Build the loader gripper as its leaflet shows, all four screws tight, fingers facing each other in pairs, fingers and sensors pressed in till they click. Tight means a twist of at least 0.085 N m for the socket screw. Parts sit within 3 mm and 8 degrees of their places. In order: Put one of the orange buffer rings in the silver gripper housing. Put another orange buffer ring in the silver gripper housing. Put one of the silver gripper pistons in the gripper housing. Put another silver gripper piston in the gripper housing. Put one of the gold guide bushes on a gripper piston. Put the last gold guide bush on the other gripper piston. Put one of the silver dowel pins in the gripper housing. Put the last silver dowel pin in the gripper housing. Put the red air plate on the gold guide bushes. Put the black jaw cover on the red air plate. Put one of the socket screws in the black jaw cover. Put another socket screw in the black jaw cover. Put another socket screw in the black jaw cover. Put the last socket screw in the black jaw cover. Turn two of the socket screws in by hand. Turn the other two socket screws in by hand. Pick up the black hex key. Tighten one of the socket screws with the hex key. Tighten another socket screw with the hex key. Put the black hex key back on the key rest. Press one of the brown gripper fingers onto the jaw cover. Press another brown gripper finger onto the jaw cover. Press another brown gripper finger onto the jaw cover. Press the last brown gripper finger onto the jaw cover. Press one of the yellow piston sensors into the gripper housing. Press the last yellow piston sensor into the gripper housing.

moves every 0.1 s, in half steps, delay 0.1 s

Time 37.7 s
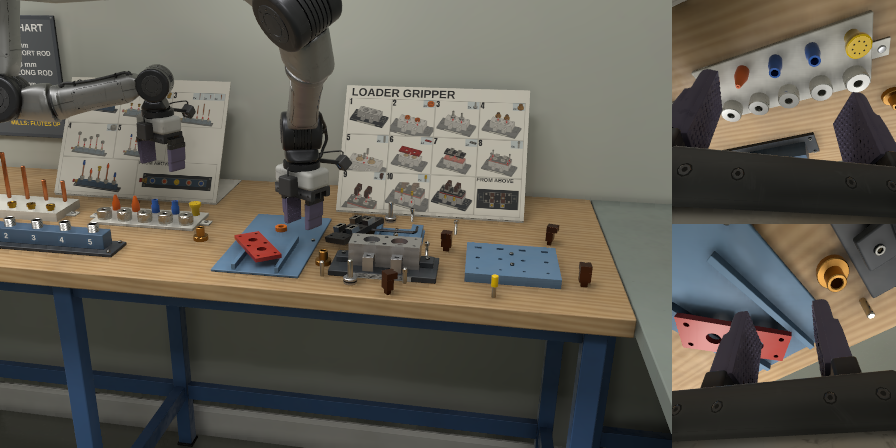C520 R481623584500600500575500434044e485520526 L401613645500600500576500435094e319574642

R451488607
R458498595
R467510574
R481520544
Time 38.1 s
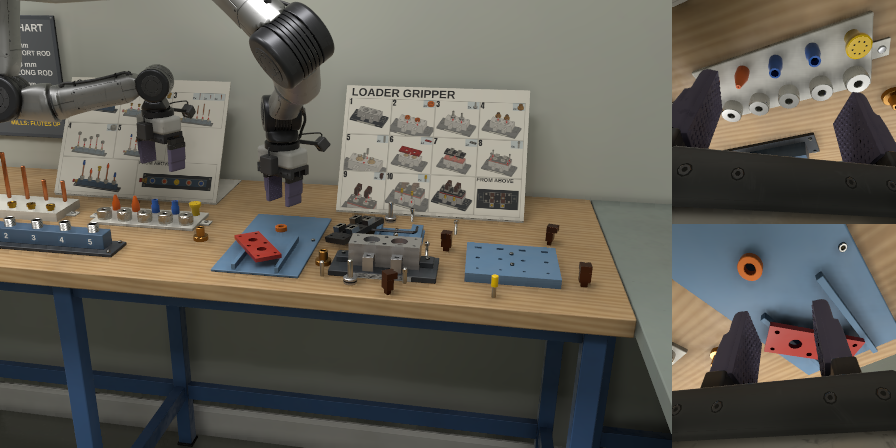C520 R470621607500600500575500434044e481536536 L401613645500600500576500435094e319574642

R491524518
R498516503
R500504500
hold
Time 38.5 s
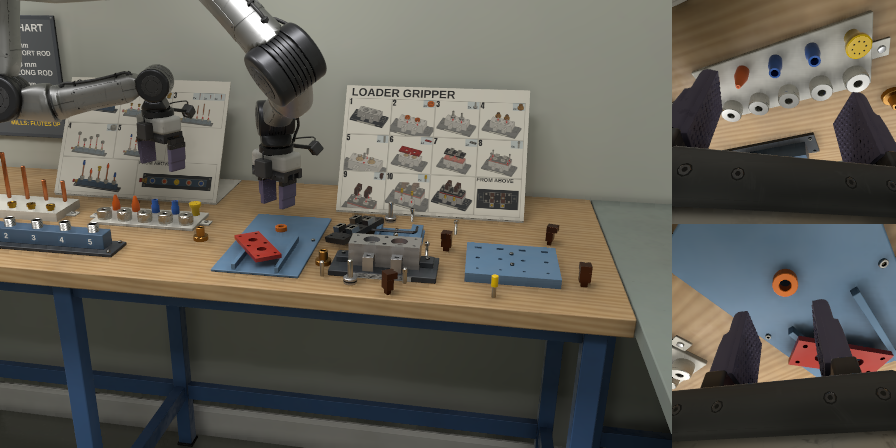C520 R467625613500600500575500434044e479542541 L401613645500600500576500435094e319574642

hold
R505516504
R509534507
R508548509
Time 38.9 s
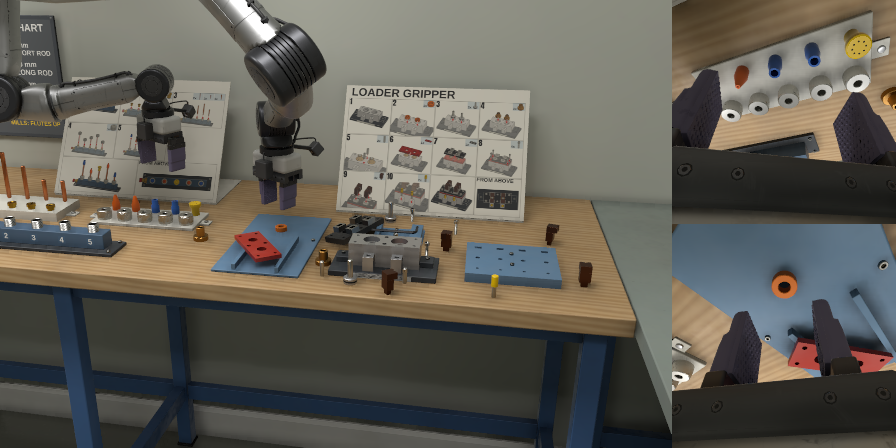C520 R468627613500600500575500434044e478543542 L401613645500600500576500435094e319574642

R508554506498498499500
R505544504
R500526500500500500500
R498512499
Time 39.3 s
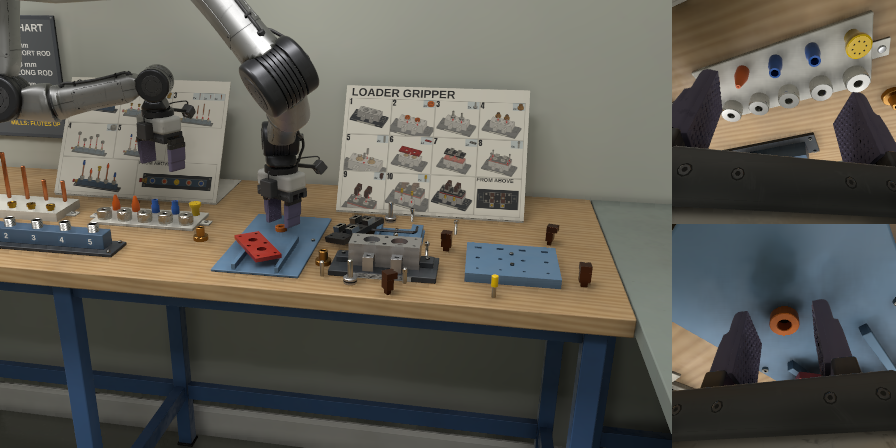C520 R470637615500600499576499435044e475548546 L401613645500600500576500435094e319574642

hold
R500500500
hold
R501500498500500500460
R500500500500500500460
